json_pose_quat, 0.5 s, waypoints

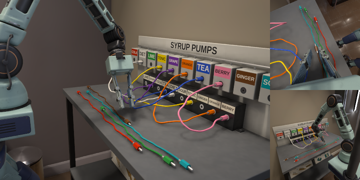R 428 -76 936, -4 -50 -87, -100 10 -1, 27. Base. Camera 50 -827 1221, 47 84 -27, 88 -48 2
{"arm": {"position": [0.428, -0.076, 0.936], "rotation": [0.190, 0.648, -0.716, 0.178], "gripper": 0.027}, "base": [0.000, 0.000, 0.000]}

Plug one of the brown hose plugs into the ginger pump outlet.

{"arm": {"position": [0.424, -0.086, 0.918], "rotation": [0.188, 0.654, -0.712, 0.173]}}
